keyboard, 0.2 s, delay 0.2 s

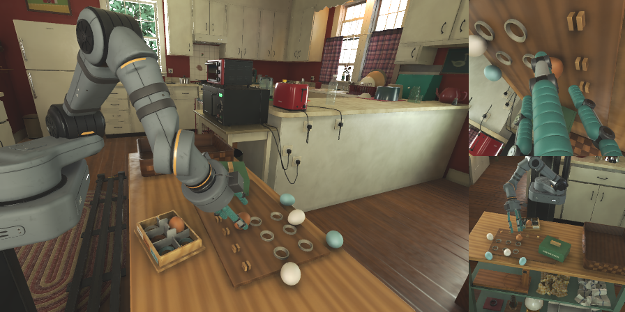R 20 360 526, 39 76 52, -46 65 -61, 63. Base. Camera 434, 1 35 94, 100 -4 0

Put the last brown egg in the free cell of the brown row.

> d5 f11 w8 x13
